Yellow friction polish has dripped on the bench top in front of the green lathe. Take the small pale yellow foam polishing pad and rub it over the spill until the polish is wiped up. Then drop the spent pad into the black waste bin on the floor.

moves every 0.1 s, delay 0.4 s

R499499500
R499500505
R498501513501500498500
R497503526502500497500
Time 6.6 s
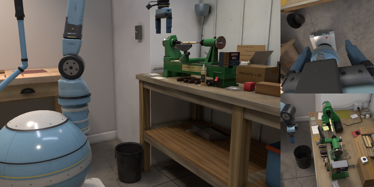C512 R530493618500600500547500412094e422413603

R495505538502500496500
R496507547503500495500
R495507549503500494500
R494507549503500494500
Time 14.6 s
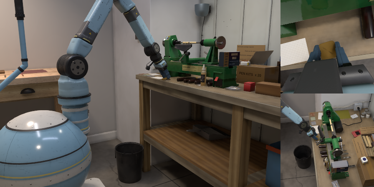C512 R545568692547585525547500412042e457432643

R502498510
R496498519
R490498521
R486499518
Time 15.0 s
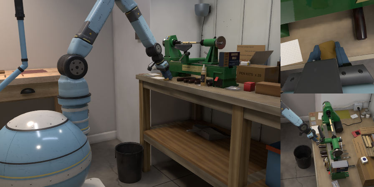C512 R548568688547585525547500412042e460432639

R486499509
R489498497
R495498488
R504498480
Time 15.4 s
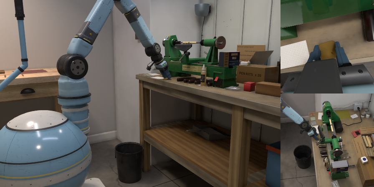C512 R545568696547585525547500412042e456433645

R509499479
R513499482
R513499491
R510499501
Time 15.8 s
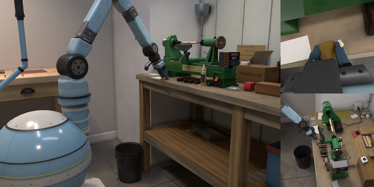C512 R543568692547585525547500412042e455431643

R503498512
R496498519
R490498521
R486498517
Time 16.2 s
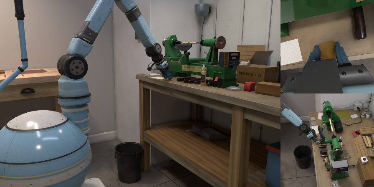C512 R548568688547585525547500412042e460432639

R486498509
R490498498
R494497489
R496489489
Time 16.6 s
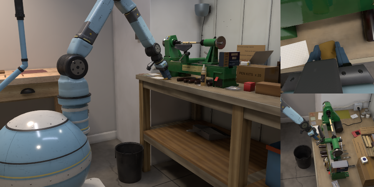C512 R545568696547585525547500412042e456433645

R495479493
R493465493
R492456490
R493460492
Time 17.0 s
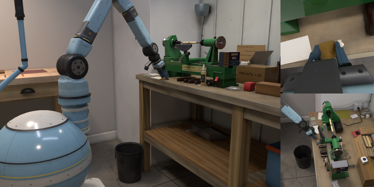C512 R542567694547585525547500411042e454431643

R495472495
R498486498
R499494499
hold
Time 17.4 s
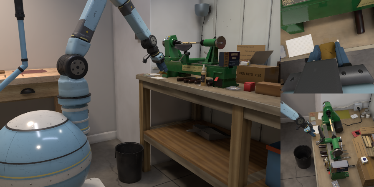C512 R539552690547585525547500411042e445423633

hold
hold
R489499500499499502500e500498494
R476500501497498505500
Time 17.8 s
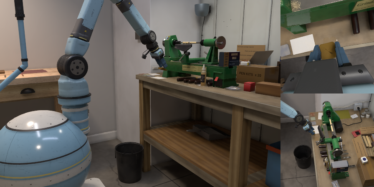C512 R539548690547585525547500412042e444422630

R460502502494497508500
R448504505493495511500
R442505505492495513500
R442508505492495513500
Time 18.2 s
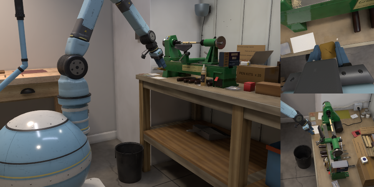C512 R534549690544587524548500412042e443421628

R444515509493495512500
R450524512494495511500
R460534516495495509500
R469541519496495506500
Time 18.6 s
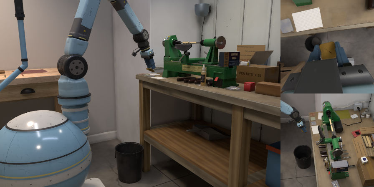C512 R512551692527595516554499416042e438419626

R480546521498496503500
R486549522499496501500
R490549521500496501500
R491549521500497500500
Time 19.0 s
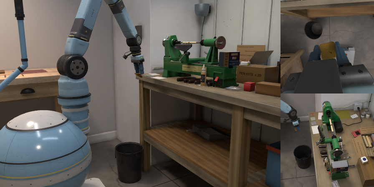C512 R494565699515598511560500420042e442423635

R491549521500497500500
R490549522500496500500
R491549521500497500500
R490549522500497500500
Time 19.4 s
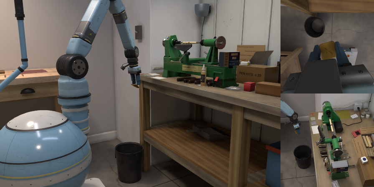C512 R490586708513599510564500423042e451433653

R491549522500497500500
R491549521500497500500
R490549521500496500500
R490549521500496500500
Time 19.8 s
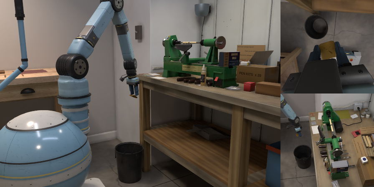C512 R486608717512599510567500426042e455448672

R491549521500497500500
R491549521500497500500
R492550519500497500500
R492551517500497500500
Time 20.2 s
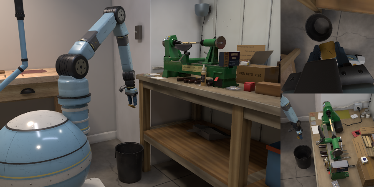C512 R482629726511599510571500430042e456466689

R493551516
R494552514501499500500
R495553512501499500500
R495553510
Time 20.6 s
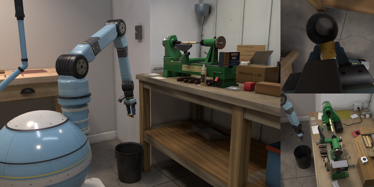C512 R479651735510599510574499433042e456486701

R496553508500499500500
R498553506
R498553505
R497550505
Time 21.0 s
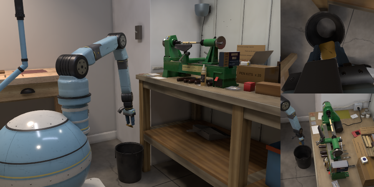C512 R477674740509599510575500434042e456508710

R498540504
R499527503
R499513501
hold
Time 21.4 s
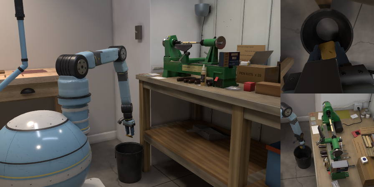C512 R476697743509599510575500434042e455531713

R500498500
hold
hold
R500498500500500500520
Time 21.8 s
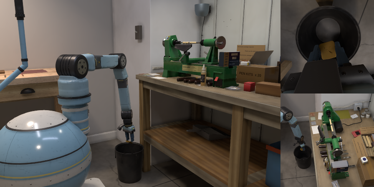C512 R475705743509599510575500434042e455539714

hold
hold
hold
R499497499500500500504
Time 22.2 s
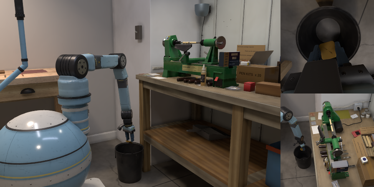C512 R475704743509599510575500434045e455538714

R496491495
R491482491500500500508
R486471485
R483463480500500500508
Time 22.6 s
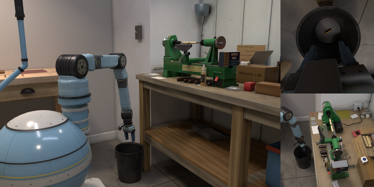C512 R475704743509599510575500434066e455538714

R480459477
R479458476500500500508
R480458476e479458500
R481461478500500500504e480462499
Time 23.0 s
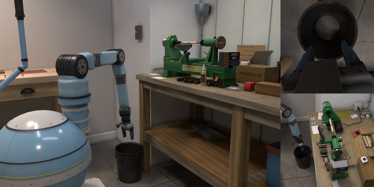C512 R470694737509599510575500434082e451526715

R485470484
R491480489
R495490494
hold
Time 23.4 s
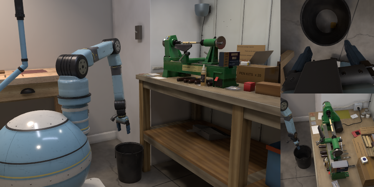C512 R462677728509599511575500434094e443508715

hold
hold
hold
hold
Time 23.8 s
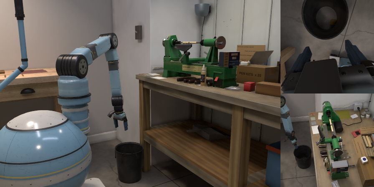C512 R459672725509599511575500434094e441503714

R500498500
hold
hold
hold
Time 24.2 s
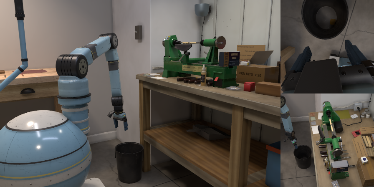C512 R459672725509599511575500434094e441503714

hold
hold
hold
hold
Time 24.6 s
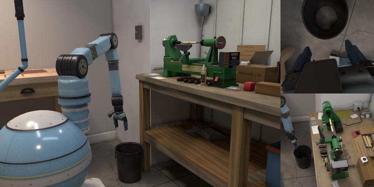C512 R459672725509599511575500434094e441503714

hold
hold
hold
hold
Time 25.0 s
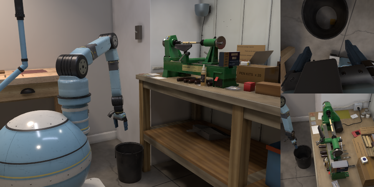C512 R459672725509599511575500434094e441503714

hold
hold
hold
hold
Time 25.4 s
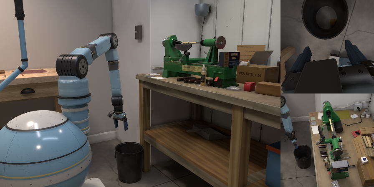C512 R459672725509599511575500434094e441503714

done
